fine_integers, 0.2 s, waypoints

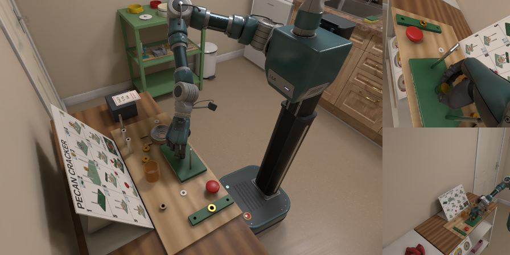R 496 3 57, 1 1 -100, 63 77 1, 20, tips 15 29 124, 24 64 125, 6 64 126, -10 40 66, -21 39 60. Base. Camera 728 528 746, -32 -64 -70, -90 44 2
49638,278,5718,10502,29489,160,2005,1518,2865,12428,2377,6377,12524,608,6363,12594,-975,3977,6577,-2107,3901,5957,0,0,0

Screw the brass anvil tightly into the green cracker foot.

49557,223,5686,11019,29312,168,1737,1518,2765,12428,2377,5877,12524,604,6433,12470,-983,4064,6475,-2081,3892,5963,13,-15,-1
